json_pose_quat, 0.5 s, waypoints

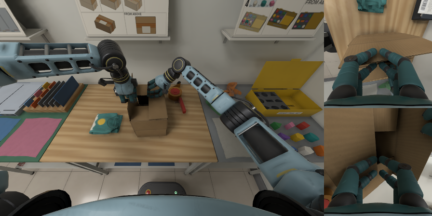R 571 65 213, -2 68 -73, -2 73 68, 2, tips 18 -9 131, 19 10 131, -19 10 131, -19 -10 131. L 483 146 269, 20 0 -98, 98 3 20, 4, tips 18 10 131, 19 -10 131, -19 -10 131, -19 10 131. Base. Head 0 52. Camera 130 1 639, 62 0 -79, 0 -100 0
{"right": {"position": [0.571, 0.065, 0.213], "rotation": [0.004, 0.015, -0.930, -0.367], "gripper": 0.002, "thumb": [0.018, -0.009, 0.131], "index": [0.019, 0.010, 0.131], "middle": [-0.019, 0.010, 0.131], "ring": [-0.019, -0.010, 0.131]}, "left": {"position": [0.483, 0.146, 0.269], "rotation": [0.072, 0.693, 0.713, 0.072], "gripper": 0.004, "thumb": [0.018, 0.010, 0.131], "index": [0.019, -0.010, 0.131], "middle": [-0.019, -0.010, 0.131], "ring": [-0.019, 0.010, 0.131]}, "base": [0.000, 0.000, 0.000], "head": [0.001, 0.900]}

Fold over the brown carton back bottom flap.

{"right": {"position": [0.571, 0.064, 0.212], "rotation": [0.005, 0.014, -0.933, -0.359], "gripper": 0.005, "thumb": [0.019, -0.012, 0.131], "index": [0.019, 0.010, 0.132]}, "left": {"position": [0.482, 0.161, 0.266], "ring": [-0.019, 0.010, 0.132]}}
